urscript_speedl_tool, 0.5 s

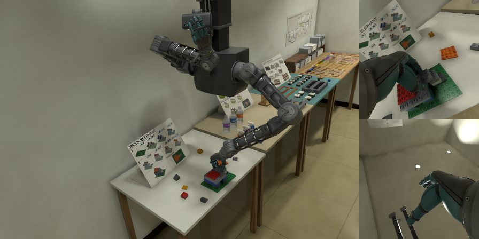R 36 161 1270, -38 -91 20, 10 -25 -96, 96, tips 15 -12 123, 21 106 124, 4 106 125, -13 107 122. L 132 1017 1348, 4 100 3, 71 -1 -70, 26, tips 16 -25 124, 24 -66 125, 6 -66 125, -10 -43 56. Base. Camera 1862, -5 44 90, 99 11 0

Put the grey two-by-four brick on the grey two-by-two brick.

speedl(in_tool([0.000, 0.000, 0.000, 0.00, 0.00, 0.00]), a=5) # right
rq_move(0) # right
set_thumb([0.000, 0.000, 0.000]) # right
set_index([0.000, 0.000, 0.000]) # right
set_middle([0.000, 0.000, 0.000]) # right
set_ring([0.000, 0.000, 0.000]) # right
speedl(in_tool([-0.004, 0.002, 0.002, 0.00, 0.00, 0.00]), a=5) # left
rq_move(226) # left
set_thumb([-0.002, 0.001, 0.002]) # left
set_index([0.001, -0.002, 0.002]) # left
set_middle([0.000, -0.002, 0.000]) # left
set_ring([0.000, 0.000, 0.000]) # left
set_base([0.000, 0.000, 0.000])
